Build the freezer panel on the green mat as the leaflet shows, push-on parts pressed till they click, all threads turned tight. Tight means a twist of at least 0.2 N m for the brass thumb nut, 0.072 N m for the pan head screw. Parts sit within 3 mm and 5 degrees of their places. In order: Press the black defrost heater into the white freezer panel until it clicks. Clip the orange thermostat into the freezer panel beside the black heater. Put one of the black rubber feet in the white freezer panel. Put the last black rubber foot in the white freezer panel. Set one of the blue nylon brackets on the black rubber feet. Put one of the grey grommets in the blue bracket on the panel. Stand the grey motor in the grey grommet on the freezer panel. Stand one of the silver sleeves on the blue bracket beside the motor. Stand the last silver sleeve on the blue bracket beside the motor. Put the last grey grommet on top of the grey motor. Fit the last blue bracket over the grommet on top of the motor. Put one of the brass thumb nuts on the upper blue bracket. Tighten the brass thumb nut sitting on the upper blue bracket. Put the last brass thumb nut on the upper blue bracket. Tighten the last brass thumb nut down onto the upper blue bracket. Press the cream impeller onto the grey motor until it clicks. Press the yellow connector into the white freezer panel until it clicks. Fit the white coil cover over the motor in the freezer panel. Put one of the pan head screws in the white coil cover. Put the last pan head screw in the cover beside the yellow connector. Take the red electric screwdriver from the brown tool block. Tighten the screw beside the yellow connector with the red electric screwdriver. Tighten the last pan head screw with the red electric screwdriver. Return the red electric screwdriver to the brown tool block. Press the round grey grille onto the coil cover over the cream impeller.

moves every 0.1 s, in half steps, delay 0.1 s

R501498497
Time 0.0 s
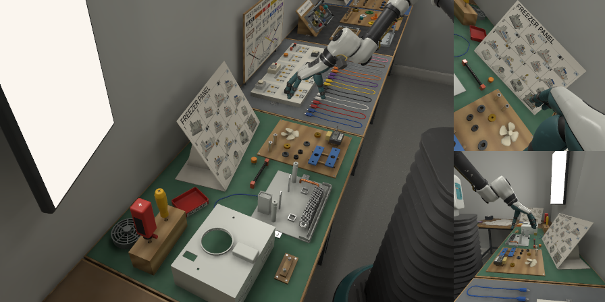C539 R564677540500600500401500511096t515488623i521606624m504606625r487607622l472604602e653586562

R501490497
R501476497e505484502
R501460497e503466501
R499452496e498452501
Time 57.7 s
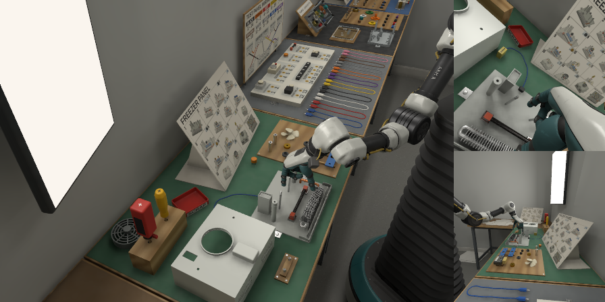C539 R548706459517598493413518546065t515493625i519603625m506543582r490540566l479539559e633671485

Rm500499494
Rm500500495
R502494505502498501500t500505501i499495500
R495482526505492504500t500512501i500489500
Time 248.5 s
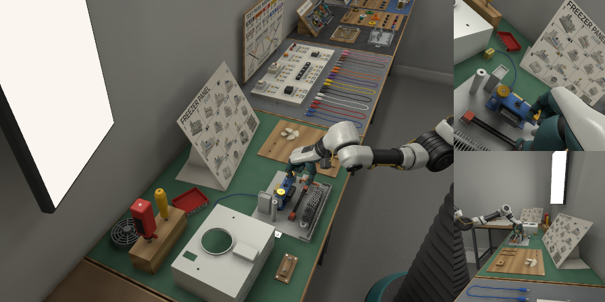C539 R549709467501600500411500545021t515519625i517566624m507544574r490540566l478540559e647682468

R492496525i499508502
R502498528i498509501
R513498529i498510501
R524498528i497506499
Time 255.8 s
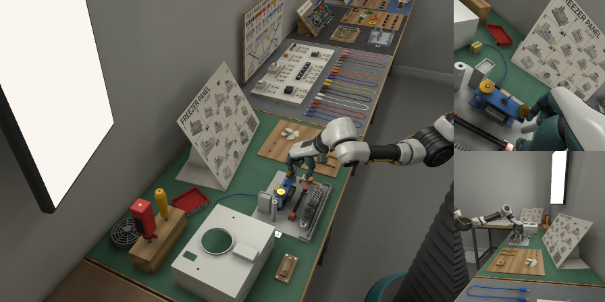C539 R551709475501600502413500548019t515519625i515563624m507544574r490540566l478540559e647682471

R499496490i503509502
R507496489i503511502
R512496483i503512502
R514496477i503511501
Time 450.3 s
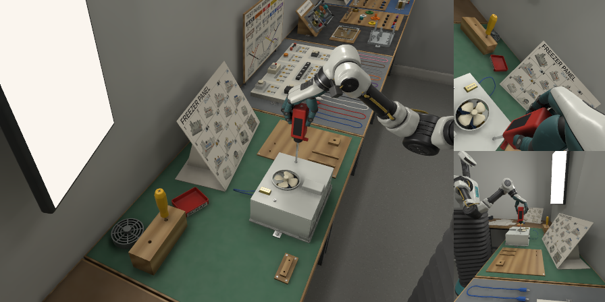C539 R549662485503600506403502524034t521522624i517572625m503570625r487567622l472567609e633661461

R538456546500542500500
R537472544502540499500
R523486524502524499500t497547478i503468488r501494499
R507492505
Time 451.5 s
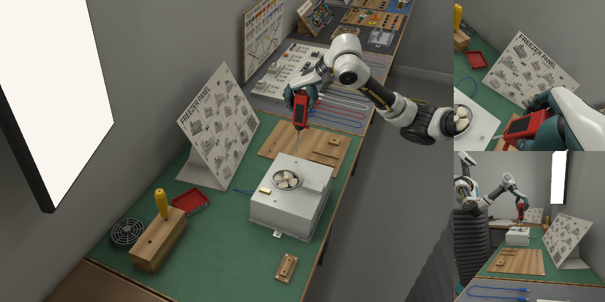C539 R545656489504600505408501540035t513519624i522569625m505570625r487570623l472567609e627657467

B516490556
Rt504550478i498474491r500491498 B519490563
B521489571
B522488577
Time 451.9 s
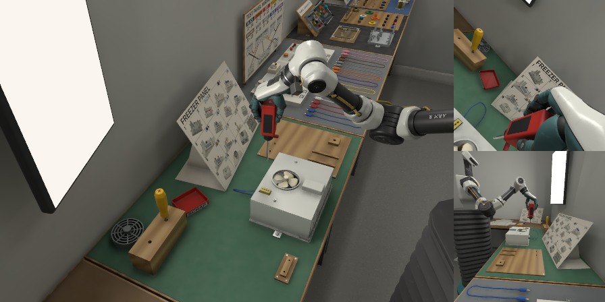C539 R516657474503600506403501523035t513520624i522570625m504570625r487571623l472567609e601657466

B523487581
Rt505550478i499473490 B524487584
B525487585
B525487584
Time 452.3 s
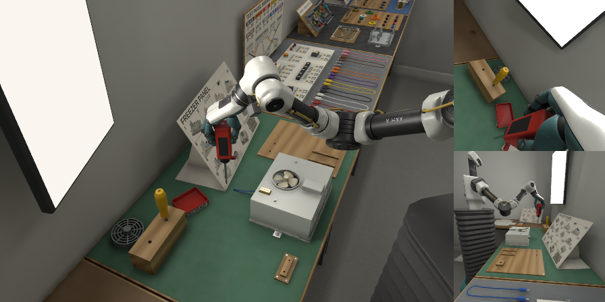C539 R484657446502600506400502500035t513520624i522569625m504570625r487571623l472567609e569657458

B524487583
B523488580
Rt506550478 B522488575
B520489568
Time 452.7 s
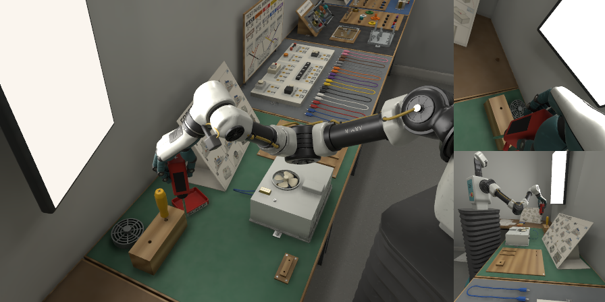C539 R459657412500600507403502477035t513520624i522569625m505570625r487570623l472567609e539657443

B517490561
B515492552
B512493542
B509494533
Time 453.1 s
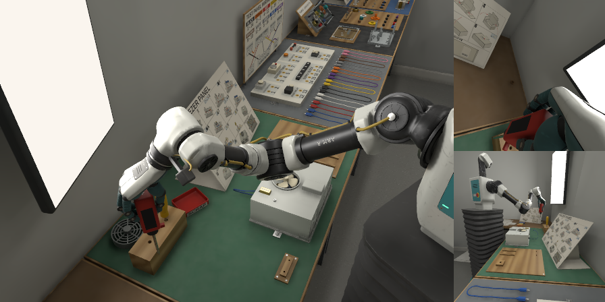C539 R448657387499600507407502462035t514519624i522570625m505570625r487570623l472567609e522657430

B506496522
B503498511
hold
hold
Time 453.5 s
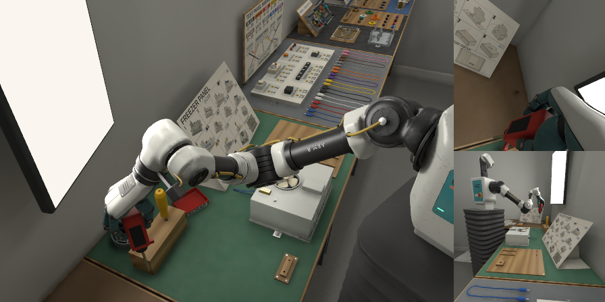C539 R445657380499600507409502459035t514519624i522570625m505570625r487570623l472567609e517657427

hold
Rt506550478r501491497
hold
hold
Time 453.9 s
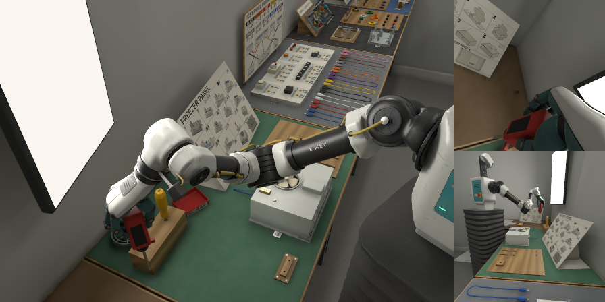C539 R445657380499600507409502459035t515519624i523570625m505570625r488569622l472567609e518657426

hold
hold
R498496519500520500500t504550477m500485494r500493498
R492498540500540500500
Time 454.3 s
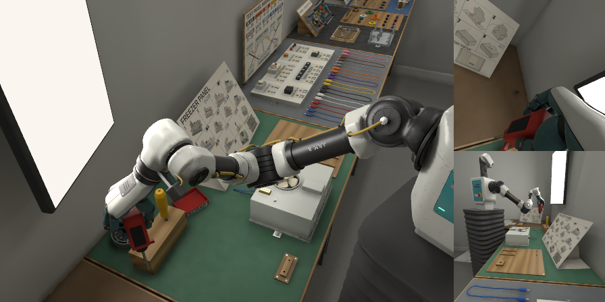C539 R445657381499600506408502461035t516519624i523570625m505570625r488569622l472567609e518657427

R486502566500554500500
R483502581500556500500
R482502593502556501500
R480502597502556501500
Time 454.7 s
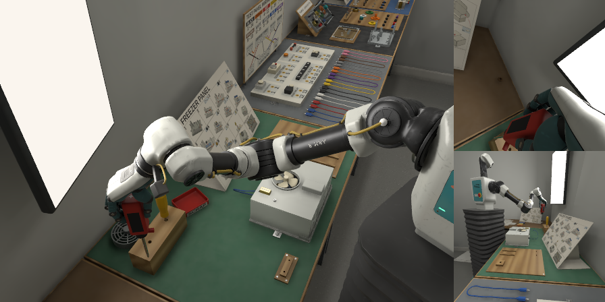C539 R442658395502600506400502497035t516519624i523570625m505570625r488569622l472567609e519654434

R479506594502556501500
R480510583500554500500
R487520554500544500500
R494526526500534500500
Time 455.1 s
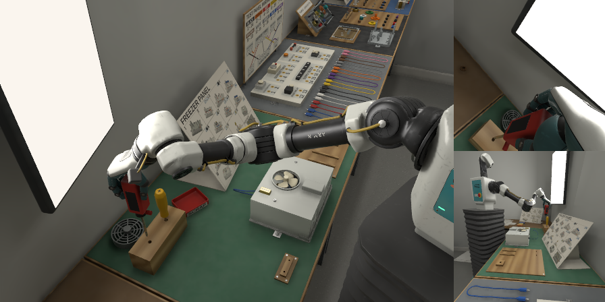C539 R437661411503600505405502531035t516519624i523570625m504570625r488569622l472567609e519650440

R500520504503520499500
hold
hold
hold
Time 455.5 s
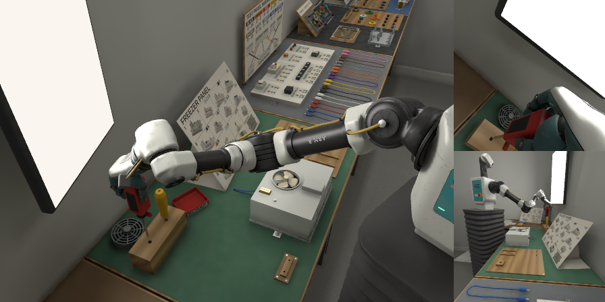C539 R437664412504600506408502539035t516519624i523570625m505570625r488569622l472567609e519654436

hold
hold
R503496499
R504500497
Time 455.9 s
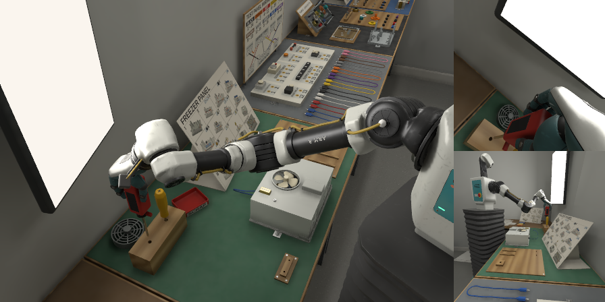C539 R437664412504600506408502539035t516519624i523570625m505570625r488569622l472567609e519654436

R503504499
R504504500
R504506500
R505506498
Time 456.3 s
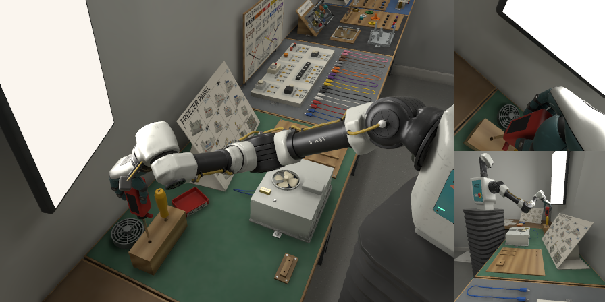C539 R437666412504600506408502539035t516519624i523570625m505570625r488569622l472567609e520654437

R504506497
R503504499
R503506499
R504506500
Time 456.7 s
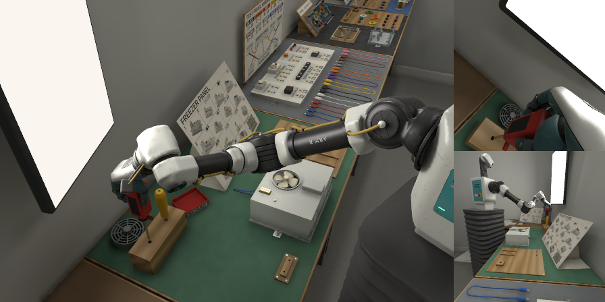C539 R437669412504600506408502539035t516519624i523570625m505570625r488569622l472567609e521655437

R504506500
R503506499
R503506499
R504506497
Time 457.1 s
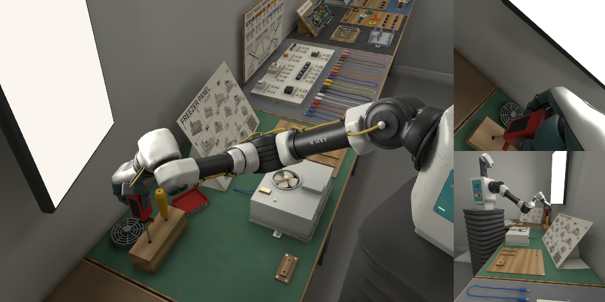C539 R437671412505600506408502539035t516519624i523570625m505570625r488569622l472567609e522656438

R504504497
R503502499i497472489r501493498
R503498499
hold
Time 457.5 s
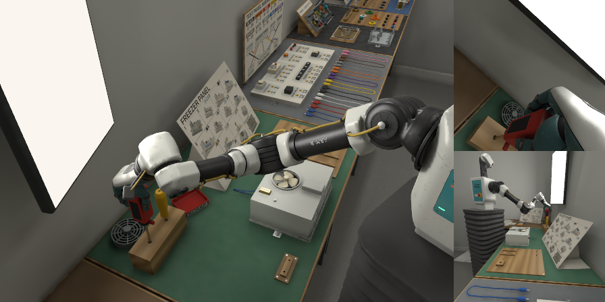C539 R437672412504600506408502539035t516520624i518570625m504570625r488569622l472567609e522657438

hold
R503510499
R503528499
R504542500500500500500
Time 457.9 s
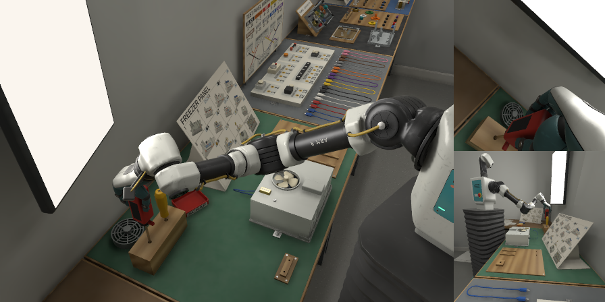C539 R437673412503600506408501539035t516520624i517570625m503569625r488568621l472567609e523657438

R504558500
R504572502t505550477i503473491m501487496r500494499
R497576501
R498532499
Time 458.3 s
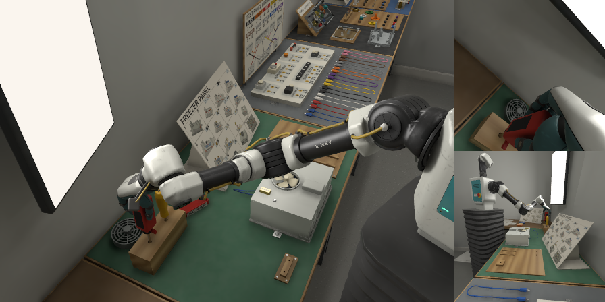C539 R437684412505600505408502539035t518520624i519571625m504570625r488568622l472567609e526661437

R504510495i501471489m501485494r500493498
R508500497
hold
hold
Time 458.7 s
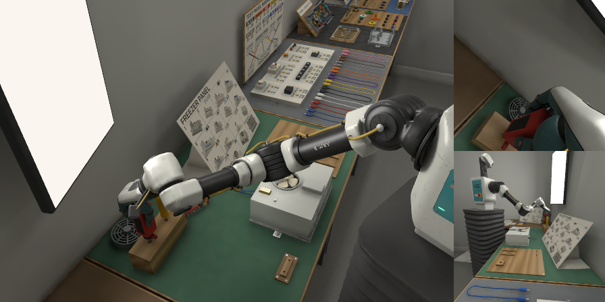C539 R438686412504600505408502539035t518520624i520571625m504570625r488568622l472567609e527662437

hold
hold
hold
R503496499t500527492i500485496m500493497r500496499
Rt501500500i500499500m500499500r500499500
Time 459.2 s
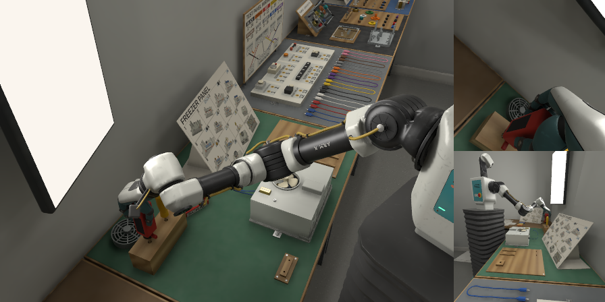C539 R437686412504600505408502539035t518520624i520571625m504570625r488568622l472567609e527662437

Rt500498500i500502500m500502500r500502500l500502500
Rt500496500i500504500m500504500r500505500l500505500
Rt498491499i500510500m500511500r500508500l500514500
Rt497484499i500519499m500518500r500515500l500518501
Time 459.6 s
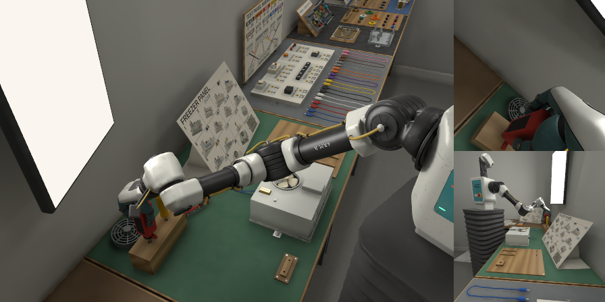C539 R438686412504600505408502539042t519516624i520574626m504573625r488571622l472570609e527662437

Rt497490500i501512500m500512500r500514500l501514500
Rt498497501i501505500
Rt499502500l501504499
Ri500498500
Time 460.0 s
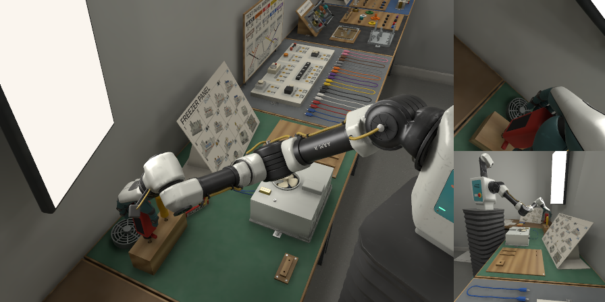C539 R438686412504600505408502539067t516505624i521588626m504587625r487586622l473586609e527662437

Rl500502500
Rt499501500
hold
hold
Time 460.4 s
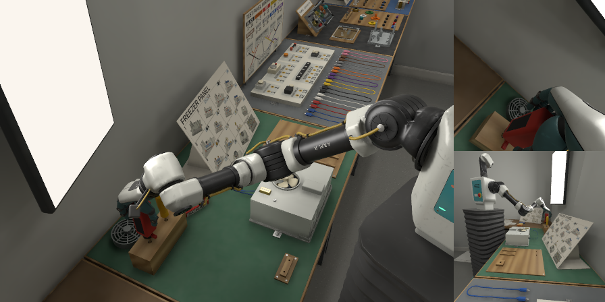C539 R438686412504600505408502539064t515507624i521586625m504587625r487586622l473589609e527662437

R503478499
R503456499
R501430498
R502422496
R501424498
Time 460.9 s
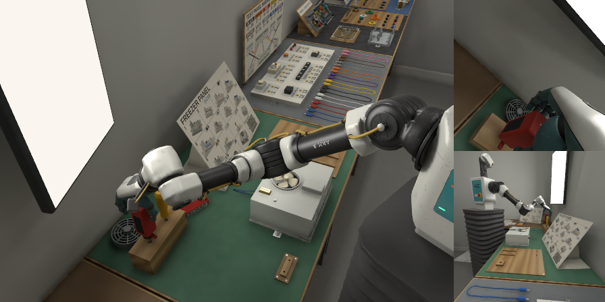C539 R437678412504600505408502539064t515507624i521586625m504587625r487586622l473589609e523658438

R503440499
R503462499
R503482499
hold
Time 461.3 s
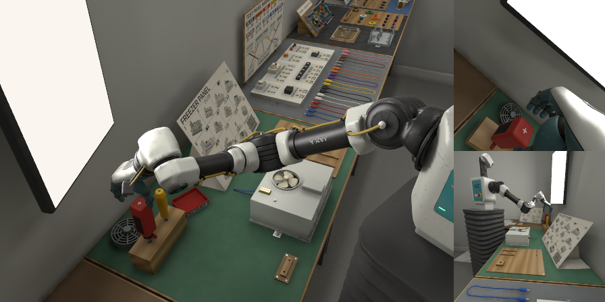C539 R438668412504600505408502539064t515507624i521586625m504587625r487586622l473589609e521655438

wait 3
Rl500501500
Rt500498500i499503500m500495499r500499500
Rt500492501i497509501m500478490r500484496l500495501
Rt500485500i495515499m501464472r501461477l504467496
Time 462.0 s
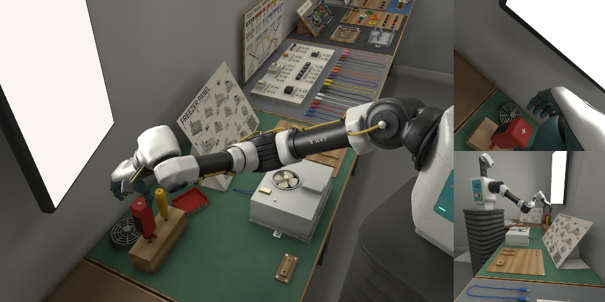C539 R438668412504600505408502539065t515505624i520590626m504579623r487583621l473587610e521655438

Rt500483499i495515498m502464460r502458458l507450474
Rm501479461r503472455l506459452
Rm501493480r502490470l502483456
Rm501499490r501498488l500500478
